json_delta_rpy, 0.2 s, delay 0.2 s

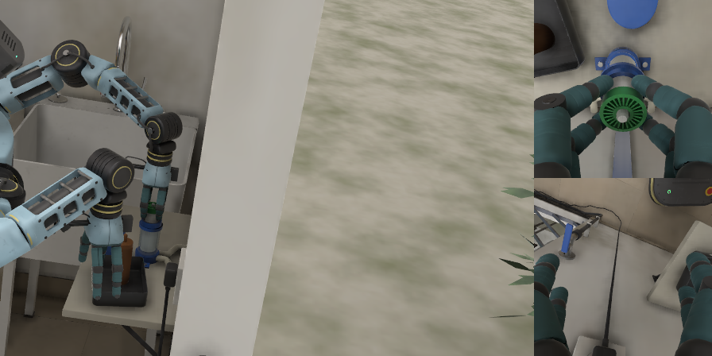R 243 -403 1046, 0 0 -100, 0 100 0, 112, tips 19 -66 131, 19 66 131, -19 66 131, -19 -66 131. L 461 -44 981, 0 0 -100, 40 92 0, 15, tips 19 15 130, 19 -16 131, -19 -17 130, -19 16 130. Base. Camera -143 -1748 1913, 43 81 -40, 90 -39 17

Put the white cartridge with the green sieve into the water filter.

{"left": {"grip": 0.00}}
